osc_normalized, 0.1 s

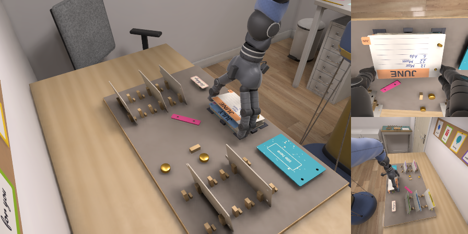R 745 -114 57, 25 -4 -97, 7 100 -3, 146, tips 0 -87 175, 15 76 179, -15 87 178. Base. Camera 1160 328 571, -35 -66 -67, -87 50 -3

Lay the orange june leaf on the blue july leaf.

[0.000, -0.001, -0.014, 0.000, 0.000, 0.000, -0.72, 0.000, 0.000, 0.000, 0.000, 0.000, 0.000, 0.000, 0.000, 0.000, 0.000, 0.000, 0.000]
